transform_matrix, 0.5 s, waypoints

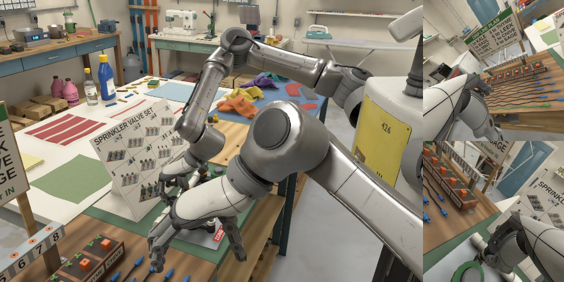R 641 -130 927, 0 1 -100, 99 -16 -1, 18, tips 16 33 134, 26 68 135, 7 68 135, -11 44 68. L 560 334 1179, 0 0 -100, -100 0 0, 104, tips 9 10 133, 25 -112 135, 7 -113 135, -11 -113 131. Base. Camera 560 716 1567, -4 -89 -46, -100 4 1
right matrix: 0.165 0.986 -0.005 0.641 0.986 -0.165 0.009 -0.130 0.008 -0.006 -1.000 0.927; gripper: 0.018; thumb: 0.016 0.033 0.134; index: 0.026 0.068 0.135; middle: 0.007 0.068 0.135; ring: -0.011 0.044 0.068
left matrix: 0.000 -1.000 -0.002 0.560 -1.000 0.000 0.001 0.334 -0.001 0.002 -1.000 1.179; gripper: 0.104; thumb: 0.009 0.010 0.133; index: 0.025 -0.112 0.135; middle: 0.007 -0.113 0.135; ring: -0.011 -0.113 0.131
base: 0.000 0.000 0.000

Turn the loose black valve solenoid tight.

right matrix: 0.949 0.314 0.000 0.642 0.314 -0.949 0.003 -0.129 0.001 -0.003 -1.000 0.927; gripper: 0.003; thumb: 0.019 0.061 0.124; index: 0.023 0.055 0.131; middle: 0.006 0.056 0.130; ring: -0.011 0.045 0.062
left matrix: 0.000 -1.000 -0.001 0.560 -1.000 0.000 0.001 0.335 -0.001 0.001 -1.000 1.178
